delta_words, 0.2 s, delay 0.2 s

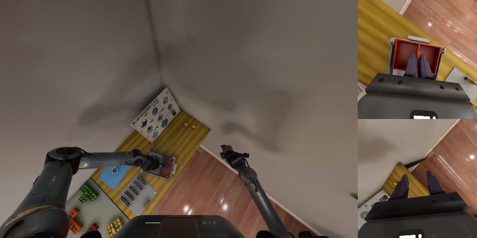R 311 846 100, 9 93 36, 26 33 -91, 48. L -96 923 -6, 41 91 -11, -25 0 -97, 11. Base. Head 0 69. Camera 1845, 0 93 36, 100 0 0

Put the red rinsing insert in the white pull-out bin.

R right 0 L down 42 away 1 tipaway 0 close 10 B500500500
